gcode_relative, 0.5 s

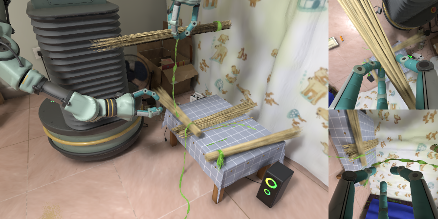R 482 165 423, 8 97 -21, 51 14 85, 38, tips 0 -27 147, 23 14 147, -23 13 146. L 486 250 671, -14 -13 -98, -99 0 14, 28, tips 0 41 147, 8 -10 147, -8 -10 147. Camera 1063 -102 834, -74 38 -56, 47 88 -2

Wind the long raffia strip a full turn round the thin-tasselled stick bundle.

T1 G91 G1 X0.0 Y0.0 Z0.0 A0.0 B0.0 C0.0 S37.7
T2 G91 G1 X0.0 Y0.0 Z0.0 A0.0 B0.0 C0.0 S13.1
